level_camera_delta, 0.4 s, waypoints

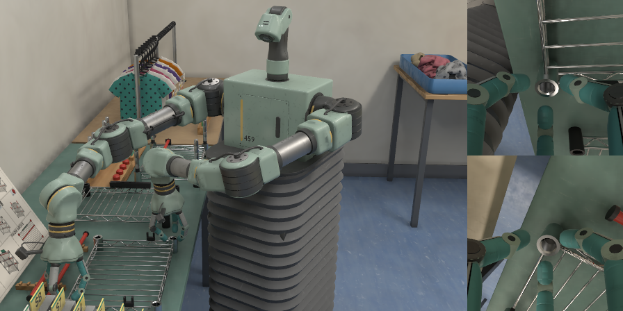R -402 791 1149, -1 97 -24, 13 24 96, 36, tips 0 -26 146, 22 13 146, -22 13 146. L -173 791 1461, 10 99 13, -91 14 -39, 36, tips 0 26 146, 23 -13 146, -22 -13 146. Base. Camera 850, 0 35 94, 100 0 0

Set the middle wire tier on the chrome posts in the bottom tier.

R500516500500500500501t500500500i501500500m500500500 L500516500500500500501t500500500i500500500m500500500 B500500500
